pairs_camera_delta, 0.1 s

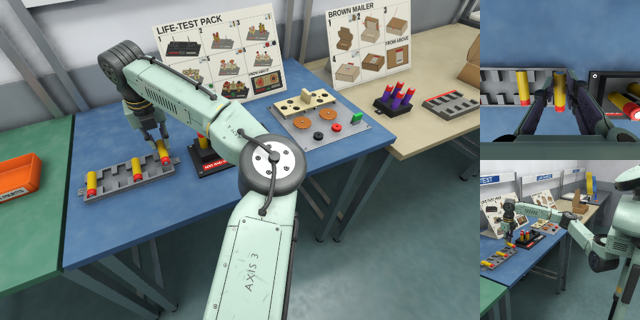R -228 -51 673, 0 56 83, 92 -33 22, 21. Base. Camera 517, -5 -67 -74

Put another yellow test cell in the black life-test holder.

position x=+4 y=-10 z=-7 rotation rx=+7.7 ry=-3.0 rz=+2.1 grip=-4 | base forward=+0 left=+0 turn_left=+0.0
